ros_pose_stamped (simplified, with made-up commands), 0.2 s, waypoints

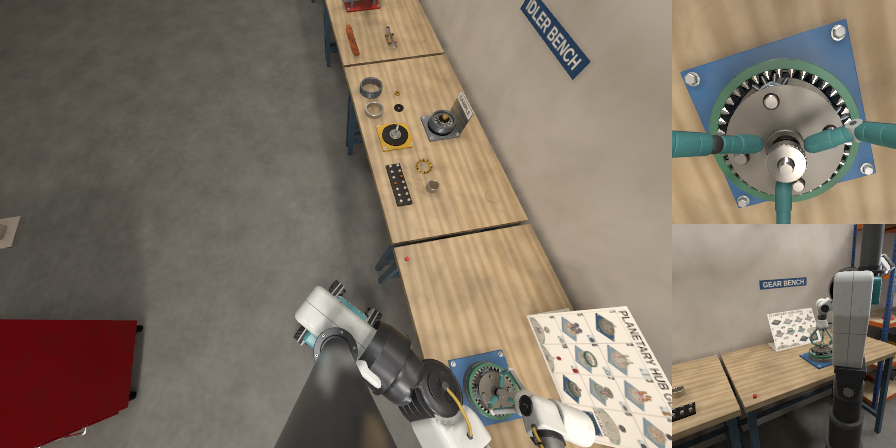R 176 -573 76, 0 0 -100, -1 100 0, 41, tips 0 -27 168, 23 13 167, -23 13 167. Base. Camera 17 22 1122, 29 22 -93, 60 -80 0
pose: {position: {x: 0.1756, y: -0.5726, z: 0.0756}, orientation: {x: 0.005, y: -1.000, z: 0.001, w: 0.001}}
gripper: {position: 0.0406}
thumb: {thumb_x: 0.0000, thumb_y: -0.0271, thumb_z: 0.1678}
index: {index_x: 0.0231, index_y: 0.0132, index_z: 0.1674}
middle: {middle_x: -0.0231, middle_y: 0.0128, middle_z: 0.1670}
base: {forward: 0.0000, left: 0.0000, turn_left: 0.000}

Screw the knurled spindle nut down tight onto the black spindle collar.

pose: {position: {x: 0.1748, y: -0.5731, z: 0.0754}, orientation: {x: 0.507, y: -0.862, z: 0.001, w: 0.000}}
gripper: {position: 0.0402}
index: {index_x: 0.0230, index_y: 0.0131, index_z: 0.1675}
middle: {middle_x: -0.0232, middle_y: 0.0128, middle_z: 0.1669}
base: {forward: 0.0001, left: 0.0005, turn_left: 0.000}
